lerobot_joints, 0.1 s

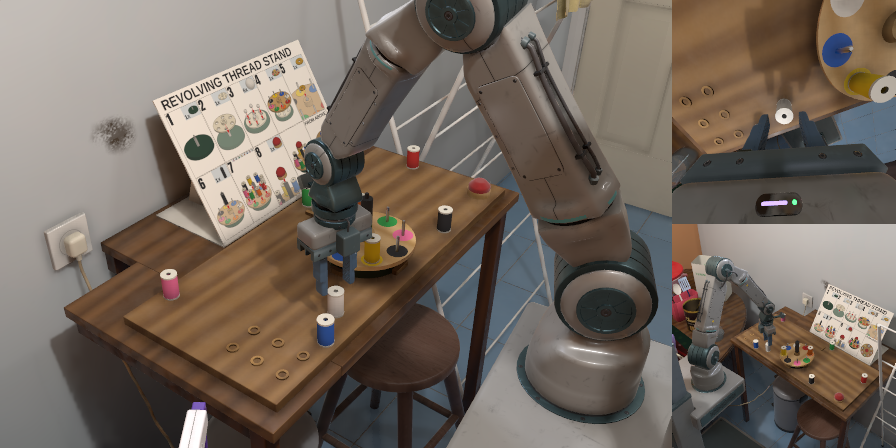R joints -16 25 -23 126 18 32 3, 457 -30 865, 0 -1 -100, -41 -91 1, 42. Torso joints 487. Camera -14 781 1580, 42 -73 -54, -86 -50 0
{"j1.pos": -15.7, "j2.pos": 25.4, "j3.pos": -23.2, "j4.pos": 125.5, "j5.pos": 17.6, "j6.pos": 32.4, "j7.pos": 3.5, "grip.pos": 38, "t1.pos": 486.6}

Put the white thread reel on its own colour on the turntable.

{"j1.pos": -15.2, "j2.pos": 26.2, "j3.pos": -22.6, "j4.pos": 125.6, "j5.pos": 18.2, "j6.pos": 31.5, "j7.pos": 2.9, "grip.pos": 38, "t1.pos": 486.6}
